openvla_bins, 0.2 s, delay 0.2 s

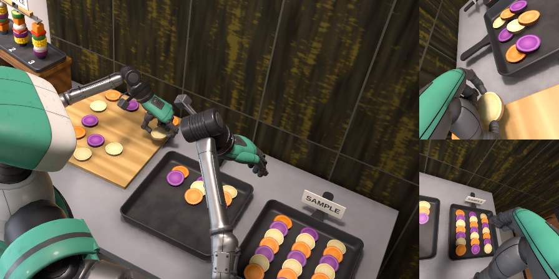R 46 75 1216, -11 72 68, 85 -30 44, 96, tips 15 -12 123, 21 106 124, 4 106 125, -13 107 122, -28 104 102. L -159 -15 1779, -10 71 70, -95 -27 13, 31, tips 16 -15 111, 16 -77 110, 6 -44 63, -10 -41 57, -22 -42 51. Base. Camera 1278, 10 -72 -68

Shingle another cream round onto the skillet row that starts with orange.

128 128 128 128 128 128 255 128 128 128 128 128 128 128 128 128 128 128 128 128 128 128 137 154 103 137 132 124 42 128 128 128 128 128 128 128 128 128 128 128 128 128 128 128 128 128 128
